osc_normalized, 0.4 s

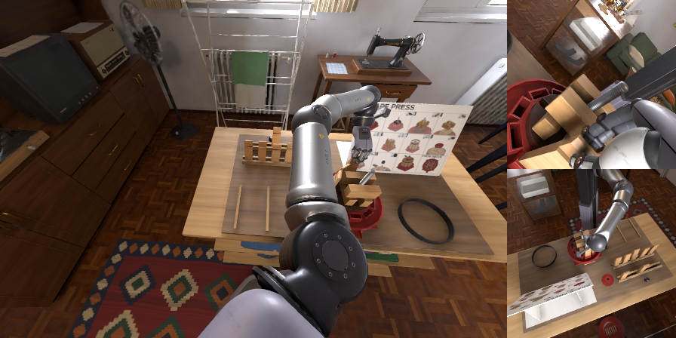R 127 -611 197, -6 -1 -100, -63 78 3, 4, tips 13 31 104, 20 47 105, 6 48 105, -8 30 53. Base. Head -46 53. Camera 102 -56 684, 42 -43 -80, -72 -70 0

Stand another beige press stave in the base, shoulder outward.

[-0.039, 0.018, -0.044, -0.031, -0.063, -0.001, 1.00, 0.000, 0.000, 0.000, 0.000, 0.000, 0.000, 0.000, 0.000, 0.000, 0.000, 0.000, 0.000, 0.000, 0.000, 0.000, 0.000, 0.000]
